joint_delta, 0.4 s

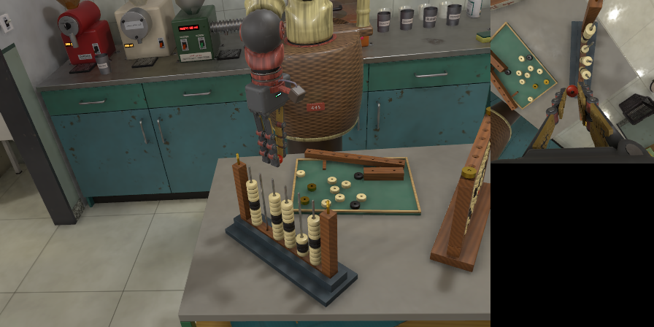R joints 11 36 19 74 1 52 120, 713 -123 259, -1 1 -100, 75 -66 -1, 24. Torso joints 417. Base. Camera 1549 -79 781, -83 -12 -54, -6 99 -12

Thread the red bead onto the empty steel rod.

R533522475456500548511494 B500500500
